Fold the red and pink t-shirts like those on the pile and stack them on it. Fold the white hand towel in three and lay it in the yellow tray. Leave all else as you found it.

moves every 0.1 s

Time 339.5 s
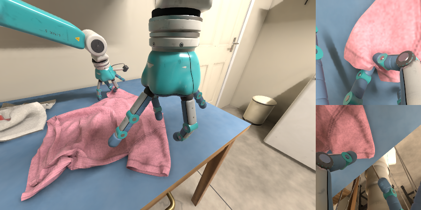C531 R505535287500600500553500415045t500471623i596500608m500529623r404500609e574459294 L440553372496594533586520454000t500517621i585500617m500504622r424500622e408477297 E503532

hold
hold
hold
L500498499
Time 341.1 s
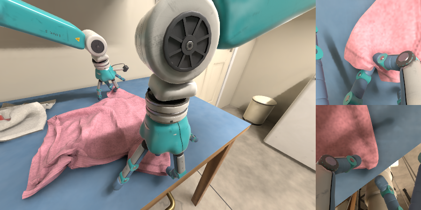C531 R503556282500600500553500415031t500478623i594500611m500522623r407500612e568473295 L440553373495594534586521454000t500517621i585500617m500504622r424500622e408477297 E503532

R500511499i503500497r498500498
R500506499r498500498
hold
Rr495500496
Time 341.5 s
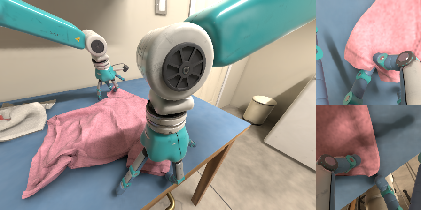C531 R503560282500600500553500415032t500477623i593500611m500522623r409500613e568476295 L440553373495594534586521454000t500517621i585500617m500504622r424500622e408477297 E503532

hold
hold
R500499499
R500500499
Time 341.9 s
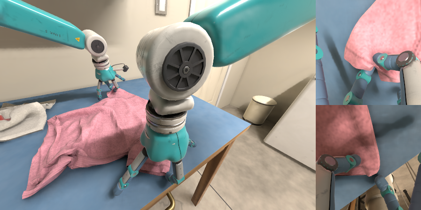C531 R503560282500600500553500415032t500477623i593500611m500522623r405500609e568476295 L440553373495594534586521454000t500517621i585500617m500504622r424500622e408477297 E503532

R500501499
R500501499
R500501499
R500501499
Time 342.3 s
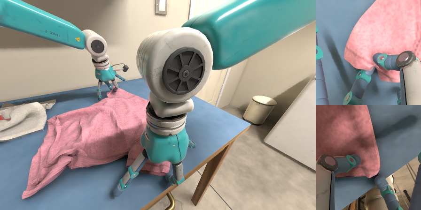C531 R503561281500600500553500415032t500477623i593500611m500522623r404500609e568476295 L440553373495594534586521454000t500517621i585500617m500504622r424500622e408477297 E503532

R500501499
R500501499
R500501499
hold
R500500499t500499501
hold
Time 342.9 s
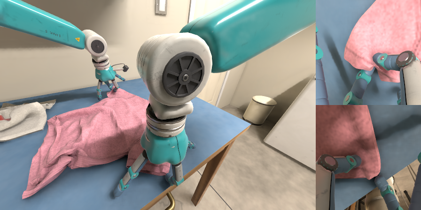C531 R503561282499600500553501415031t500478623i593500611m500522623r404500609e568477295 L440553373495594534586521454000t500517621i585500617m500504622r424500622e408477297 E503532

Rt500502501i503500497m500497500
Rt500504500m500496500
R500501499m500496500
Rt500505500m500496500
Rm500496500
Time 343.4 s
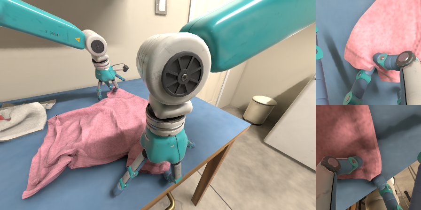C531 R503561282499600501553501415025t500481623i593500612m500519623r404500609e568477295 L440553373495594534586521454000t500517621i585500617m500504622r424500622e408477297 E503532

Rt500499500m500495500
R502502497499500499500m500495500
Rm500495500
Rm500495500
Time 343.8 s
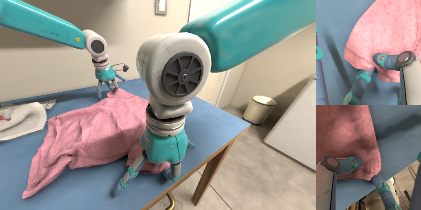C531 R503561282499600501553501415020t500480623i593500612m500513623r404500609e568477295 L440553373495594534586521454000t500517621i585500617m500504622r424500622e408477297 E503532

R501501498m500495500
Rt500499501m500495500
Rm500494500
Rm500494500
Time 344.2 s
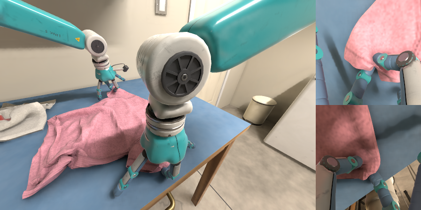C531 R503561282500600500553501415015t500480623i593500612m500509624r404500609e568477295 L440553373495594534586521454000t500517621i585500617m500504622r424500622e408477297 E503532

Rm500494500
Rm500493501
Rm500492501
Rt500507497i503500497m500489494
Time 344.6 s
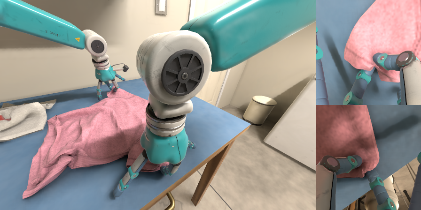C531 R503561281500600500553500415010t500479624i593500612m500503625r404500609e568476295 L440553373495594534586521454000t500517621i585500617m500504622r424500622e408477297 E503532

Rt500518491i501500499m500477480r502500502
R500501500t500526484i498500501m500468466r505500504
Rt500525484i496500503m500470467r507500506
R501500498i496500503m500469468
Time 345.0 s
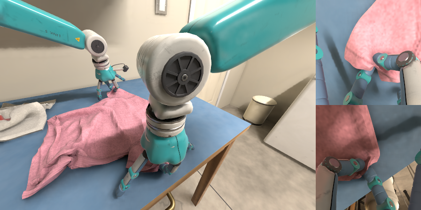C531 R503561282500600500553500415000t500484621i589500615m500498622r408500612e568477295 L440553373495594534586521454000t500517621i585500617m500504622r424500622e408477297 E503532

R500501499t500523485i497500502r505500504
Rr505500503
R500501499r504500503
Ri501500499
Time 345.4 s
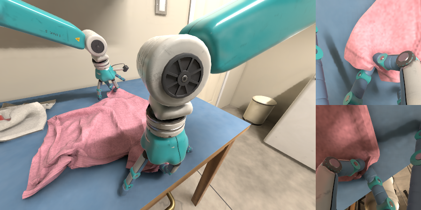C531 R503562282500600500553500415000t500485621i583500619m500498622r414500617e568477295 L440553373495594534586521454000t500517621i585500617m500504622r424500622e408477297 E503532

Rr504500502
Rr501500501
Rr501500500
Rr502500501
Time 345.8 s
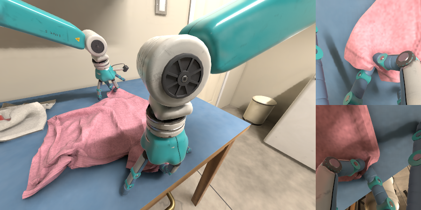C531 R503562282500600500553500415000t500485621i581500620m500498622r416500618e568477295 L440553373495594534586521454000t500517621i585500617m500504622r424500622e408477297 E503532

Rr502500501
Rr504500502
hold
hold
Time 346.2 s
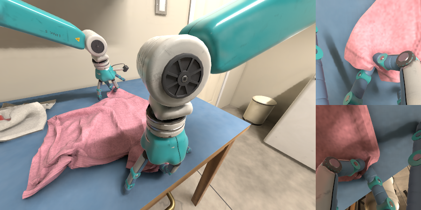C531 R503562282500600500553500415000t500485621i581500620m500498622r420500620e568477295 L440553373495594534586521454000t500517621i585500617m500504622r424500622e408477297 E503532

Rr503500501
Rr503500501
Rr503500501
Rr502500501
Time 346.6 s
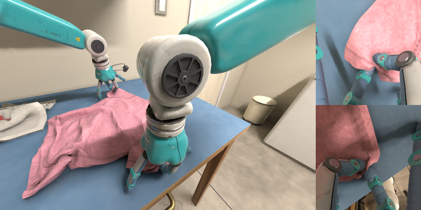C531 R503562282500600500553500415000t500485621i581500620m500498622r423500621e568477295 L440553373495594534586521454000t500517621i585500617m500504622r424500622e408477297 E503532

hold
hold
R502498497 L500498500
R504494494
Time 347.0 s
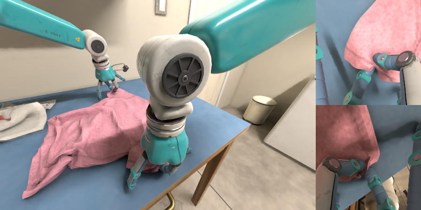C531 R504561281500600500553500415000t500485621i581500620m500498622r424500622e568477295 L440553373495594534586521454000t500517621i585500617m500504622r424500622e408477297 E503532

R505492494 L502498500
R505491495 L502497500
R505492496 L502497501
R505494497 L503498501
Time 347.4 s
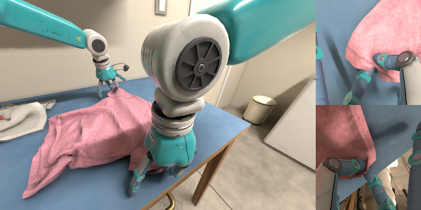C531 R506559279500600500553500415000t500485621i581500620m500498622r424500622e570475295 L441552373495594534586521454000t500517621i585500617m500504622r424500622e409477297 E503532

R505496499 L504498501
R505498501 L504498502501501500500
R506499502 L505498503501502501500
R507499502 L506498503501502502500
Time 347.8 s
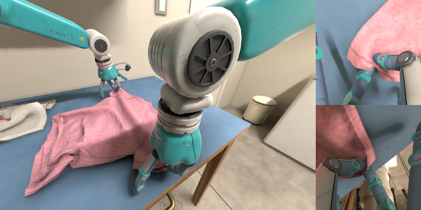C531 R508558280500600500553500415000t500485621i581500620m500498622r424500622e572474295 L443552374496594534585522453000t500517621i585500617m500504622r424500622e411477298 E503532

R508498502 L507498503
R509498503 L508498503501501501500
R510499505 L509498504502502501500
R511499506 L510498505502502502500
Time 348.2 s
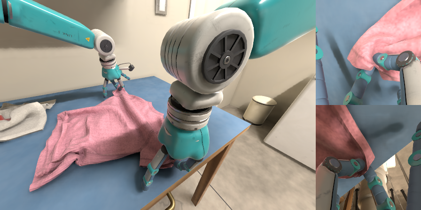C531 R512558282500600500553500415000t500485621i581500620m500498622r424500622e576473295 L446552376494593536584524451000t500517621i585500617m500504622r424500622e415478298 E503532

R513499506 L511497505
R514499506 L512497505501501501500
R514499507 L513497506501502501500
R514498507 L514498507501502502500
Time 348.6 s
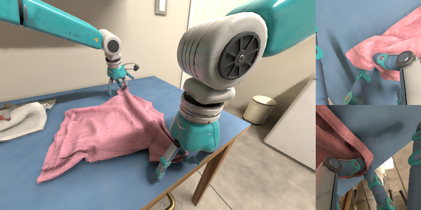C531 R517558285500600500553500415000t500485621i581500620m500498622r424500622e582472294 L451551379493592537582526450000t500517621i585500617m500504622r424500622e421479299 E503532

R516498508 L515498507
R517499509 L515498508501501501500
R517499510 L515497508502502501500
R516499509 L515498507502502502500
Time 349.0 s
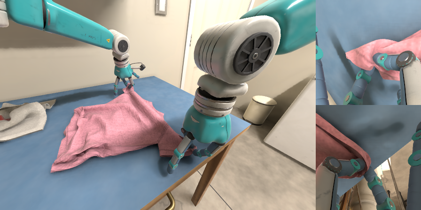C531 R524558289500600500553500415000t500485621i581500620m500498622r424500622e589471293 L457551383492592539581529448000t500517621i585500617m500504622r424500622e431482300 E503532

R511499506 L510498504501501501500
hold
L499498500
hold
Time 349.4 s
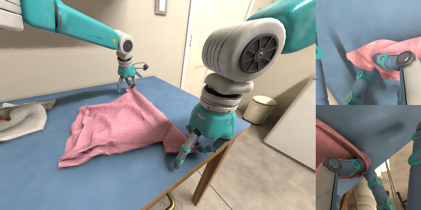C531 R527558291500600500553500415000t500485621i581500620m500498622r424500622e591470292 L460551384492591540580530448000t500517621i585500617m500504622r424500622e436483299 E503532

hold
R500498499
hold
L499499499
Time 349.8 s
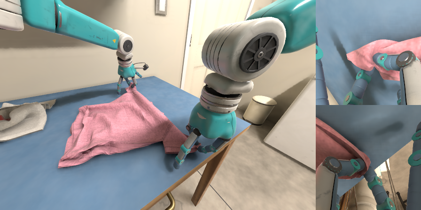C531 R527558291500600500553500415000t500485621i581500620m500498622r424500622e591470292 L460551384492591540580530448000t500517621i585500617m500504622r424500622e436483299 E503532

L499499499
R500499499
hold
hold
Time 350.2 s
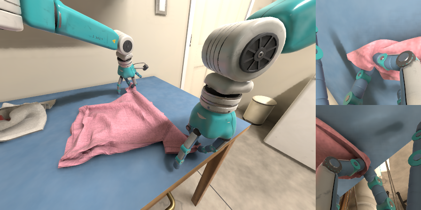C531 R527558291500600500553500415000t500485621i581500620m500498622r424500622e591470292 L460551384492591540580530448000t500517621i585500617m500504622r424500622e436483299 E503532

R496498497 L496498497
R492496494 L493497495499499499500
R490495493 L491497494
R491496493 L491498494499499499500
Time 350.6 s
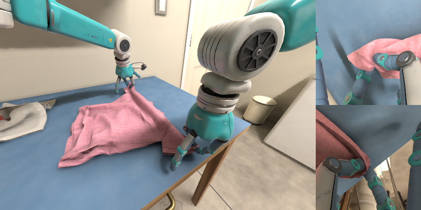C531 R524557289500600500553500415000t500485621i581500620m500498622r424500622e589470293 L457551383492592539581529448000t500517621i585500617m500504622r424500622e431481300 E503532

R491497493 L491498493500499499500
R490497493 L491498493500499499500
R490497493 L490498494499499499500
R491497493 L491498494499499499500
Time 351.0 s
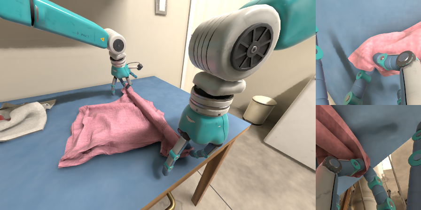C531 R520556286500600500553500415000t500485621i581500620m500498622r424500622e585471294 L453551380493592538582527449000t500517621i585500617m500504622r424500622e424479300 E503532

R491498494 L491498494499499499500
R490498493 L490498494499499499500
R490499493 L490499493499498499500
R490499493 L490499493499498499500
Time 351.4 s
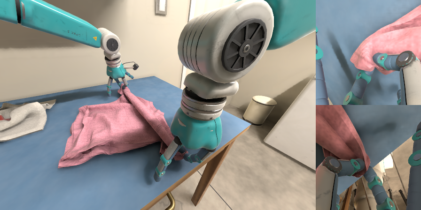C531 R517556284500600500553500415000t500485621i581500620m500498622r424500622e581471294 L450551378494593536583525450000t500517621i585500617m500504622r424500622e419478299 E503532

R490499493 L490499494498499499500
R490499494 L490500494498499499500
R489500493 L490500493498499499500
R489501493 L490501493498499499500
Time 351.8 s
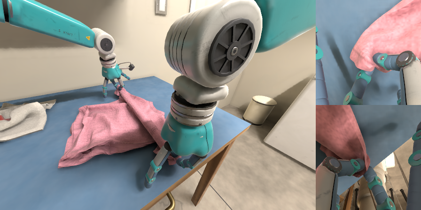C531 R512556281500600500553500415000t500485621i581500620m500498622r424500622e576472295 L445551375495594534585522451000t500517621i585500617m500504622r424500622e414478298 E503532

R490501493 L489501493499499499500
R490501493 L489502493499499499500
R489502493 L489502493498499499500
R490502493 L490502493498499499500
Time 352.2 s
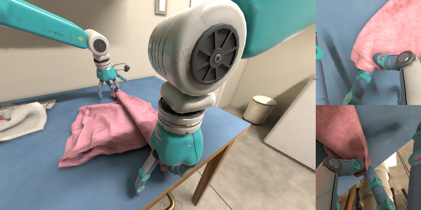C531 R507557279500600500553500415000t500485621i581500620m500498622r424500622e571474295 L441553372496595531586520452000t500517621i585500617m500504622r424500622e409478297 E503532

R494501495 L493500495499499499500
hold
hold
hold
hold
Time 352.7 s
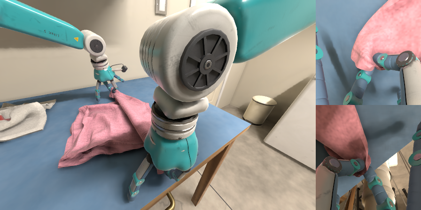C531 R506558278500600500553500415000t500485621i581500620m500498622r424500622e570475295 L439553371496595530586518453000t500517621i585500617m500504622r424500622e407477296 E503532

hold
R501499499
hold
hold
hold
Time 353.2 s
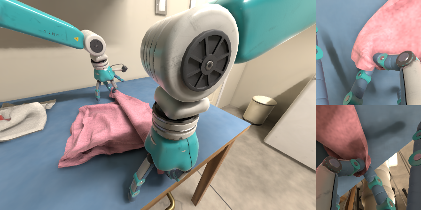C531 R506558278500600500553500415000t500485621i581500620m500498622r424500622e570475295 L439553371496595530586519453000t500517621i585500617m500504622r424500622e407477297 E503532

L501501500498499500500t500479487m500528472r499500499
L503504501496498499500t500490495i505500496m500508490r491500495
L504504500494498498500t500503500m500480500r486500491
L502501500495498498500t500509502i509500492m500471501r484500490
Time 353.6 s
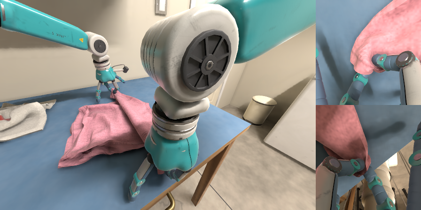C531 R506558278500600500553500415000t500485621i581500620m500498622r424500622e570475295 L440555372497597524588514454006t500516620i589500615m500497621r415500616e411480297 E503532

L501499499497499499500t500512503i508500494m500469501r487500491
L500498499499499500500t500508502i507500495m500480501
L501495499500498500500t500503501m500492501r495500496
L501490499500497500500m500499501
